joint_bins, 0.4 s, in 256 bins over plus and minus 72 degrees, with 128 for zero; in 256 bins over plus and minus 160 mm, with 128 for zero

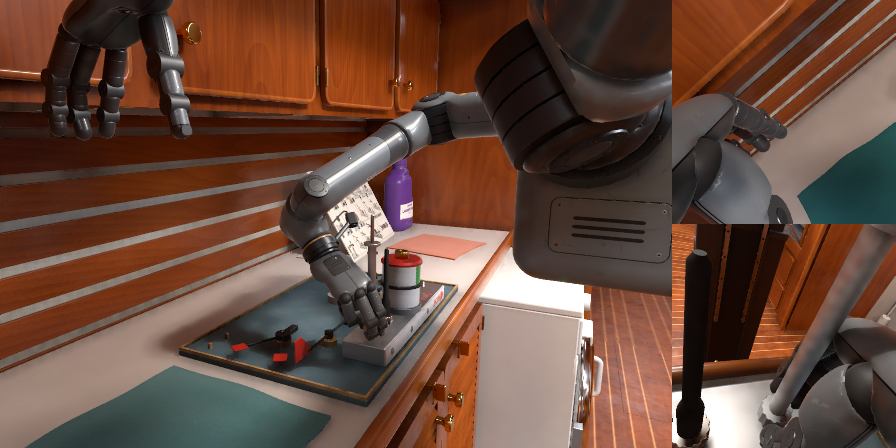R joints 81 43 -93 100 130 -75 -80, 382 -55 64, -21 -22 -95, -81 58 4, 25, tips 17 27 122, 25 69 125, 6 67 123, -13 40 59. L joints 61 138 -39 141 114 -53 35, 431 336 395, 0 0 -100, -100 0 0, 96, tips 17 13 122, 29 -106 123, 6 -107 125, -18 -107 121. Torso joints 763. Base. Camera 48 630 390, 49 -85 -20, -87 -50 -1

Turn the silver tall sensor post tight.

135 103 123 127 106 96 85 68 128 128 129 128 128 128 128 129 129 128 128 133 127 127 127 128 127 129 128 255 128 128 128 128 128 128 128 128 128 128 128 128 130 128 128 128
